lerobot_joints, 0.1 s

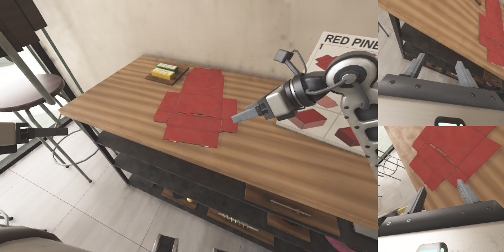R joints 45 32 -31 114 -108 88 2, 451 -74 976, 24 61 -75, 83 -54 -17, 71. L joints -38 37 62 127 -97 76 -5, 310 447 935, 70 -22 -68, -3 -96 28, 71. Torso joints 380. Base. Head 11 47. Camera 118 16 1253, 67 14 -73, 20 -98 0
{"right_j1.pos": 44.8, "right_j2.pos": 32.3, "right_j3.pos": -31.1, "right_j4.pos": 114.2, "right_j5.pos": -107.9, "right_j6.pos": 88.4, "right_j7.pos": 2.0, "right_grip.pos": 65, "left_j1.pos": -38.4, "left_j2.pos": 37.1, "left_j3.pos": 61.7, "left_j4.pos": 126.7, "left_j5.pos": -96.5, "left_j6.pos": 76.4, "left_j7.pos": -5.0, "left_grip.pos": 65, "t1.pos": 380.0, "forward.pos": 0.0, "left.pos": 0.0, "turn_left.pos": 0.0, "pan.pos": 11.5, "tilt.pos": 46.9}

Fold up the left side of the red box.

{"right_j1.pos": 45.9, "right_j2.pos": 30.9, "right_j3.pos": -33.9, "right_j4.pos": 113.3, "right_j5.pos": -116.7, "right_j6.pos": 88.2, "right_j7.pos": 11.9, "right_grip.pos": 56, "left_j1.pos": -34.5, "left_j2.pos": 42.5, "left_j3.pos": 50.0, "left_j4.pos": 129.9, "left_j5.pos": -106.4, "left_j6.pos": 71.6, "left_j7.pos": 5.7, "left_grip.pos": 56, "t1.pos": 380.0, "forward.pos": -0.2, "left.pos": 0.1, "turn_left.pos": 0.0, "pan.pos": 11.5, "tilt.pos": 46.9}
